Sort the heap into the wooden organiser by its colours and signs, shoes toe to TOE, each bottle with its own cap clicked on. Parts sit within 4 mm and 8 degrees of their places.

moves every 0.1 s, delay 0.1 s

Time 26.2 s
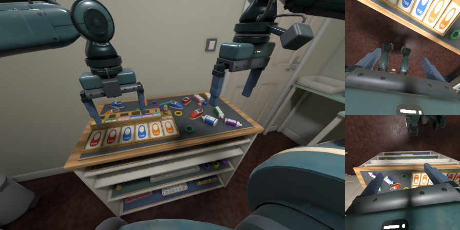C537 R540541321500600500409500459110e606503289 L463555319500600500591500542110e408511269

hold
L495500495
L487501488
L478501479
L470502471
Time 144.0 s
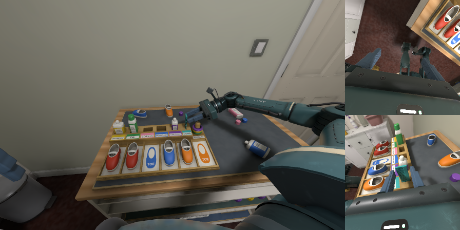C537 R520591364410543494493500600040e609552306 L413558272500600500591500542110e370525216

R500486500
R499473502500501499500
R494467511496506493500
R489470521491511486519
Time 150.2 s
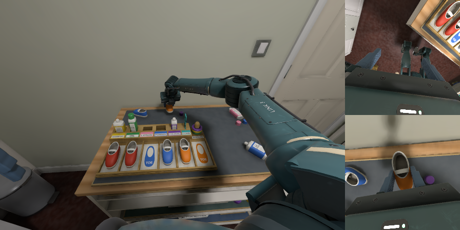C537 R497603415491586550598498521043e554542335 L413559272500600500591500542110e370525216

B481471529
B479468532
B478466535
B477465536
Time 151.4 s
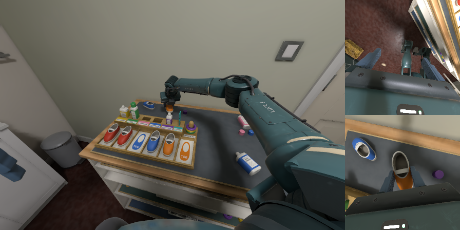C537 R497603415491586551598498521043e554542335 L413558272500600500591500542110e370525216

B478468533
B480471530
B483473527
B485477524
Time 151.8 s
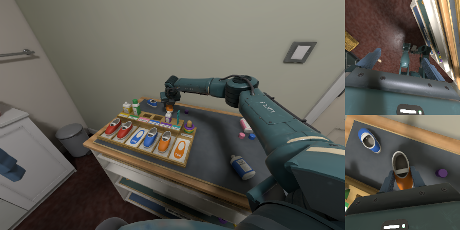C537 R497603415491586550598498521043e554542335 L413558272500600500591500542110e370525216

B487481520
B490485516
B493489511
B495494506
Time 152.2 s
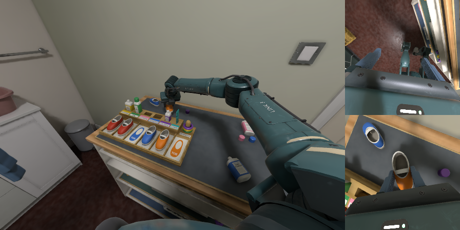C537 R497602415491586551598498521042e554542335 L413558272500600500591500542110e370525216

hold
hold
hold
hold
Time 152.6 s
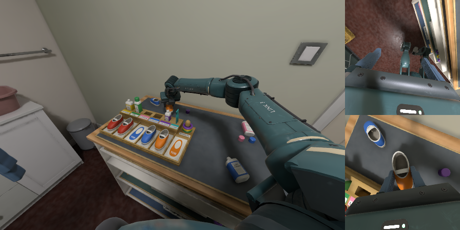C537 R497603415491586551598498521042e554542335 L413558272500600500591500542110e370525216

hold
hold
R500487499
R500473497500501500500
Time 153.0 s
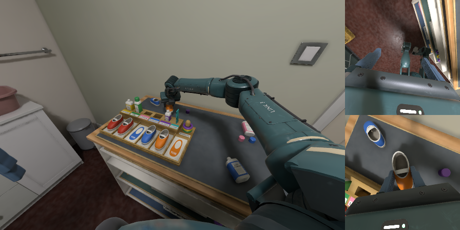C537 R497602415491586550598498521042e554542335 L413558272500600500591500542110e370525216

R501458492500502500500
R502453485499504500500
R505453475499506500500
R506458465499509500500
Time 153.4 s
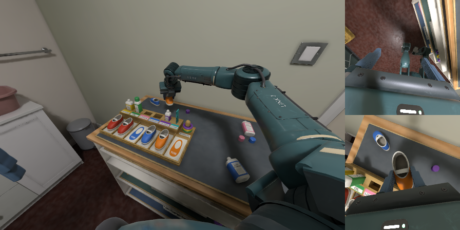C537 R498585410493586550599498517042e557534334 L413559272500600500591500542110e370525216

R507467457498511500500
R507476451498512499500
R509485447498513499500e517482491
R509491445499515500500
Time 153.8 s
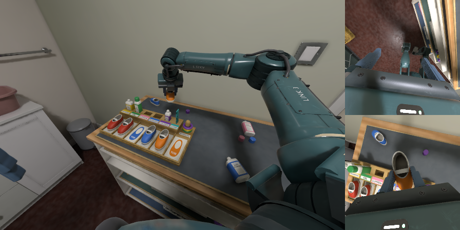C537 R500571391501587550600499501042e566525330 L413559272500600500591500542110e370525216

R509497444499515500500
R509503443499515499500
R509509444499514499500
R509515446500514499500
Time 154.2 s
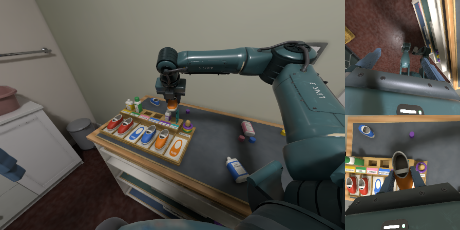C537 R503570367511587549598499480042e571520327 L413558272500600500591500542110e370525216

R508523450501513500500e495499501
R507532454501512500500e491501503
R506541462500510499500e487510507
R504547472500507499500e485519510
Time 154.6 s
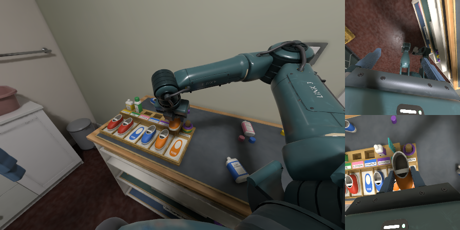C537 R506581347519586548593500463042e569520328 L413558272500600500591500542110e370525216

R503548482500504500500e487520509
R502543489500503500500
R501531494
R500519497
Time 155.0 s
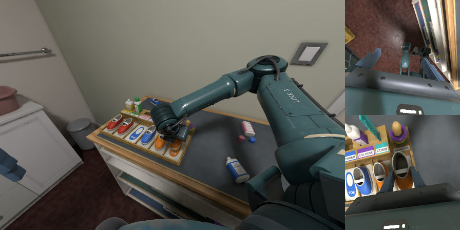C537 R507600340523585547590499457042e563528331 L413559272500600500591500542110e370525216

R500508499
R500502500
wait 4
R499499501
hold
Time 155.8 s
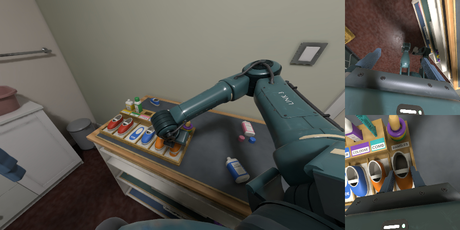C537 R507603339523585546590499457042e562530332 L413559272500600500591500542110e370525216

hold
hold
R500504500500500501500
R500508500499501502500
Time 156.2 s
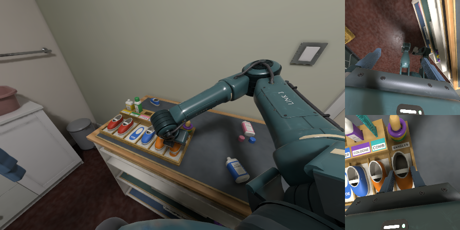C537 R507603340523585547590499457042e562530332 L413559272500600500591500542110e370525216

R500511500
R499510500
R499507500
R500505500
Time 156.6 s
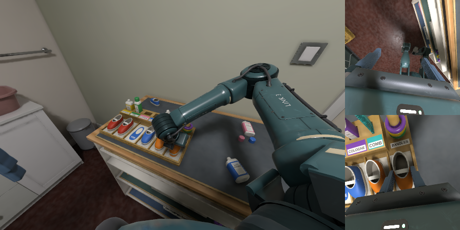C537 R506608340522586546590500456042e562533333 L413559272500600500591500542110e370525216

hold
hold
hold
R500500500500500500513
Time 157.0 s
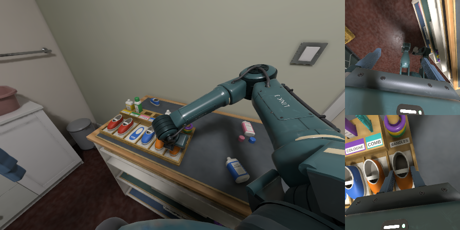C537 R507608340522586546590500456042e562534333 L413559272500600500591500542110e370525216

hold
hold
hold
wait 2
R500486500
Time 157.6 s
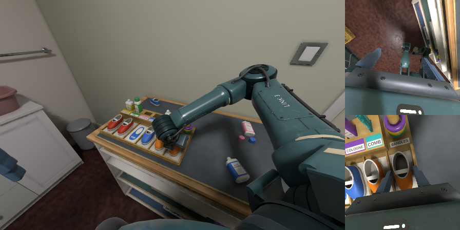C537 R506608340522586546590500456055e562534333 L413559272500600500591500542110e370525216

R504474498498499500500
R519474491489495499500e532486490
R536482484479491497509e551491484
R546490479473488497500
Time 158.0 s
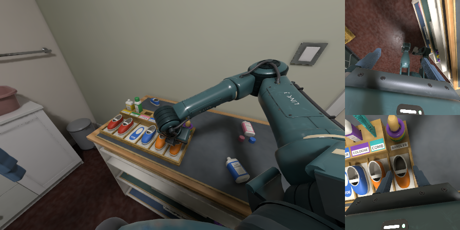C537 R510601338521589541591497459055e568529331 L413559272501600500591500542110e370525216

R548496477471487498500
R549499477470486500500
R549499477470486501500
R548500478471486503500
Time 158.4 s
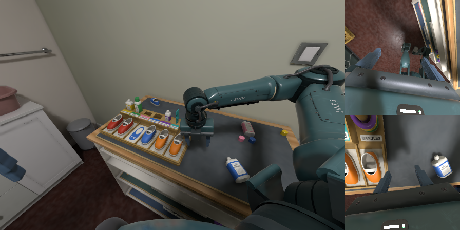C537 R530598328518598505597483481064e594533320 L413559272501600500591500542110e370525216

R548501478471486504500
R548502478471487505500
R546504479473488506500
R538507483478490506500
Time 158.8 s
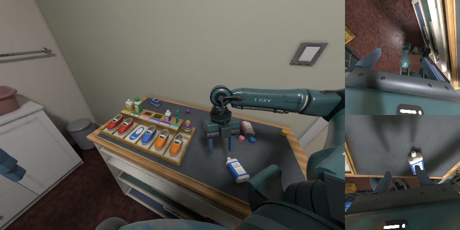C537 R550598318514593466599487507064e610541305 L413559272501600500591500542110e370525216

R528510488484493505500
R516510493491496502500
R508508497496498501500
R503504499498499500500
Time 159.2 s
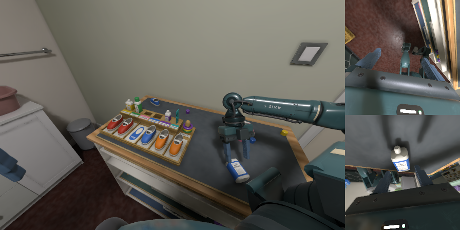C537 R562602312512583446598499519064e615545298 L413559272500600500591500542110e370525216

hold
hold
hold
R498506500
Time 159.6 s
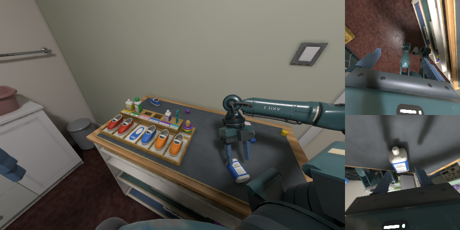C537 R563603312512582444598499520064e615545298 L413559272500600500591500542110e370525216

R497512500
R497516500
R499517500
R500517500
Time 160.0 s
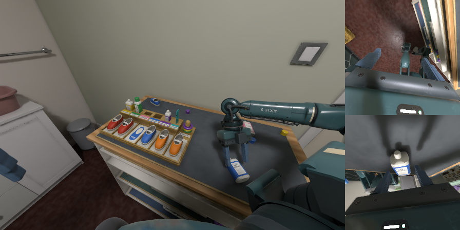C537 R562607312512582444598499520064e614545299 L413559272500600500591500542110e370525216

R500515500
R499512500
R500509500
R500505500
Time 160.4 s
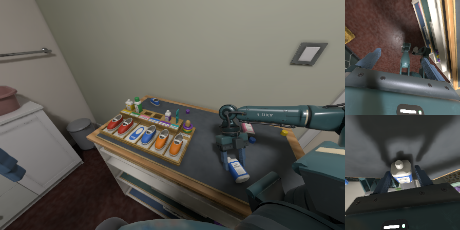C537 R562613312512582444598499520064e613546300 L413559272500600500591500542110e370525216

R500502500
hold
R500500500501500500493
hold
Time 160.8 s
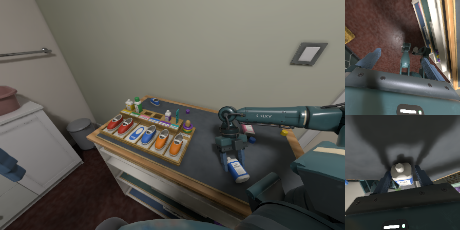C537 R562615312512582444598499520064e613546301 L413559272500600500591500542110e370525216

R500500500500500500500
R500500500500500500493
hold
R500499500500500500493
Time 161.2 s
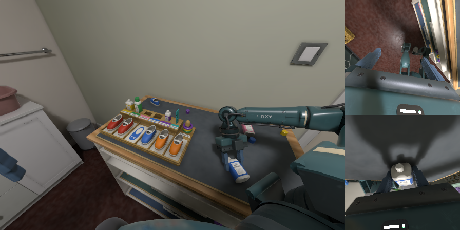C537 R562615312512582445598499520050e613546301 L413559272500600500591500542110e370525216

hold
R500500500500500500493
hold
R500500500500500500493
hold
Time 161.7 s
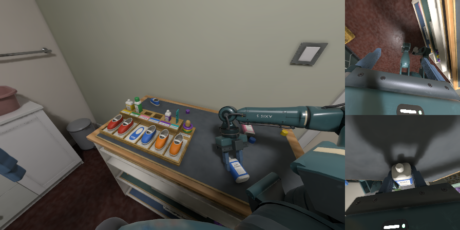C537 R562615312512583445598499520046e613546300 L413559272500600500591500542110e370525216

hold
R500488500
R498474501
R492462505503501499500
R483455510508502497500
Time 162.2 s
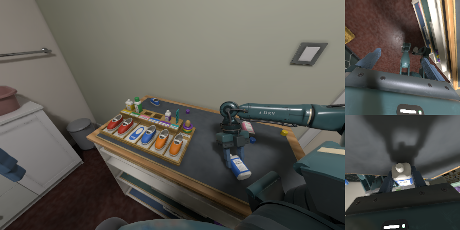C537 R562608312512583445598499520046e614545299 L413559272500600500591500542110e370525216

R470458518515503495500e484483519
R459466525520505493500e475475530
R451474530523506493500
R448481532525507494500
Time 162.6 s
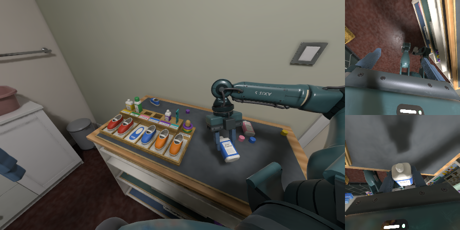C537 R548591321517592466598486512046e608539307 L413558272500600500591500542110e370525216

R446486534527507495500
R446489535528507495500
R445491536528507496500e444473525
R445492537528507497500
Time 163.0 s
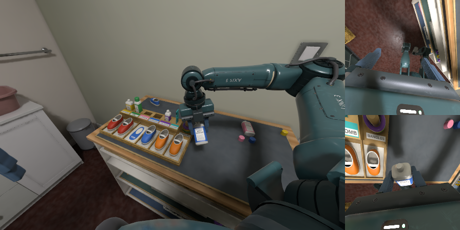C537 R525585336524597502597476495046e588528322 L413559272500600500591500542110e370525216

R445494538529507498500
R445495538530507499500
R446496539530506500500
R447497541529506500500
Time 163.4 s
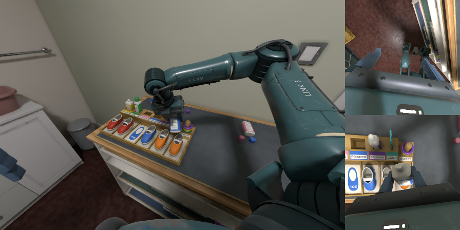C537 R502582353530587539594478475046e562519329 L413558272500600500591500542110e370525216

R449499544528505501500
R454502546528504502500e443507496
R466507551525503502500
R480513554519502501500
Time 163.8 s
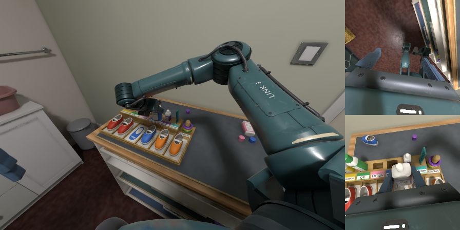C537 R481581371533565568592492462046e537520330 L413558272500600500591500542110e370525216

R496517549511501501500
R507518538505500501500
R511513525502500500500
R508508515
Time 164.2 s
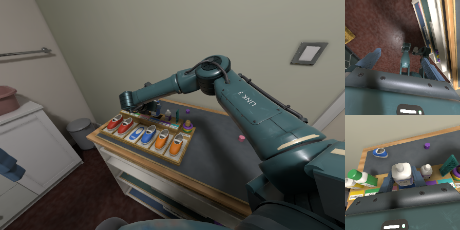C537 R480588389534555576592499460046e528528330 L413558272500600500591500542110e370525216

R504504507
hold
hold
hold
R501503500
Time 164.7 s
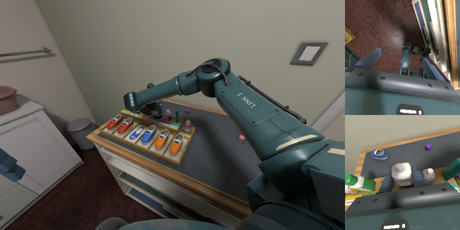C537 R481589392534555576592499460046e529530331 L413558272500600500591500542110e370525216

R501505499500500499500
R500506499
R500505500
R500505500
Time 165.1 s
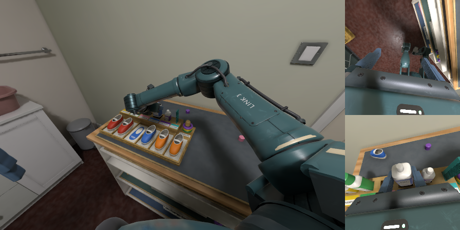C537 R482591392534555576592498460046e529530331 L413558272500600500591500542110e370525216

R500506500
R500508500
R500510500
R500511500
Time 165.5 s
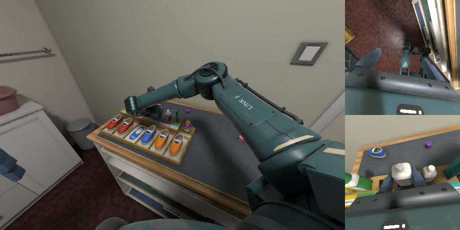C537 R482594392534555576592498460046e528532331 L413558272500600500591500542110e370525216

R500511500
R500511500
R500509500
R500505500
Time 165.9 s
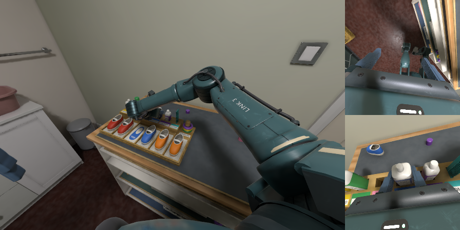C537 R482598392534555576592498460046e528535331 L413558272500600500591500542110e370525216

R500503500
hold
hold
hold
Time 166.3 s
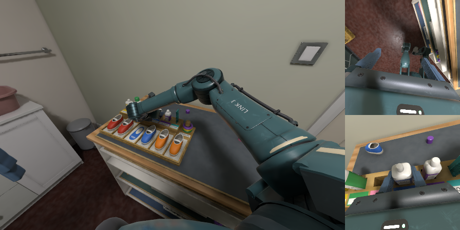C537 R482600392534555576592498460046e527536331 L413558272500600500591500542110e370525216

R500500500500500500510
R500500500500500500509
hold
hold
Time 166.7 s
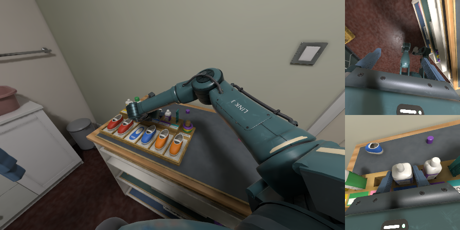C537 R482600392534555576592498460055e527536331 L413558272500600500591500542110e370525216

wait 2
R500484500
R502468499499500500500e507479499
R512456498496500501500e521468499
R525456497493499502508
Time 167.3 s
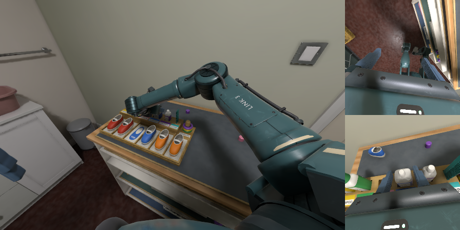C537 R482592391534556576592497461055e529532331 L413559272500600500591500542110e370525216

R542465496489499503500
R555477494486500504500
R561487493484500505500
R563493492483499506500
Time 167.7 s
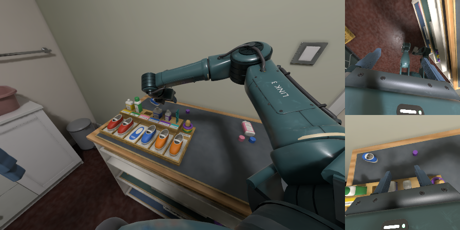C537 R501578389530569565592496462063e550520331 L413558272501600500591500542110e370525216

R564496492483499506500e568500485
R564498492483499505500
R563500492483499505500
R564501491482499505500
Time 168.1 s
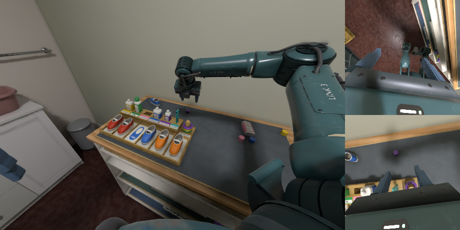C537 R529577385522586546593495464063e578520325 L413558272501600500591499542110e370525216

R564502491483499505500
R563503491483499506500
R564504492483499506500
R564506492483499505500
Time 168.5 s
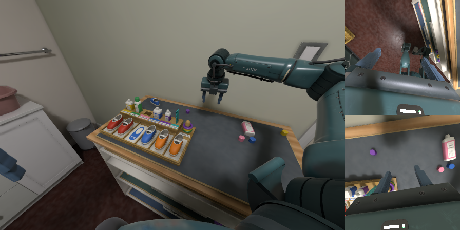C537 R556578380513596523594495467063e598528315 L413559272501600500591500542110e370525216

R563508491484499505500e519511484
R562511491484498506500
R562515491484498506500
R559521492484499505500
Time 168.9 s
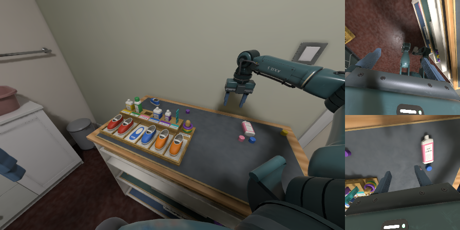C537 R583582376503600499595497470063e607534307 L413559272500600500591500542110e370525216

R555529493486499505500
R548536493488499504500
R535540495491499503500
R521538498495499502500
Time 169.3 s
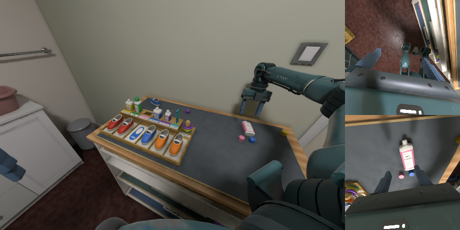C537 R605595372496598479596498471063e607537308 L413559272500600500591500542110e370525216

R510528499498499500500
R505517499
R501507500500500500500
hold
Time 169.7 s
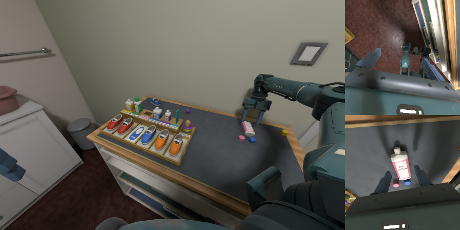C537 R609605371495597476596498472063e605541310 L413559272500600500591500542110e370525216

hold
R500500500
R500501500
R500505500
R499510500
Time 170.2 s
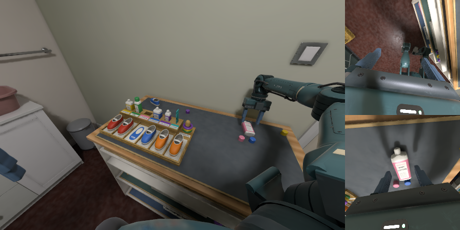C537 R609606371495597476596498472063e605541311 L413559272500600500591500542110e370525216

R499513500
R499514499
R499514500
R500513500
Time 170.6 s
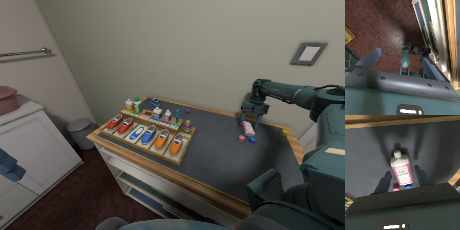C537 R609611371495597476596498472063e605542311 L413559272500600500591500542110e370525216

R500511500
R500508500
R500504500
hold
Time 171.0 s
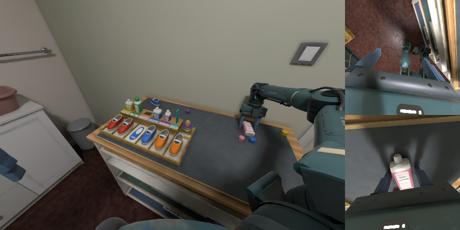C537 R609615371495597476596498473063e604543312 L413559272500600500591500542110e370525216

hold
R500500500500500500493
hold
R500500500500500500493
R500500500500500500493
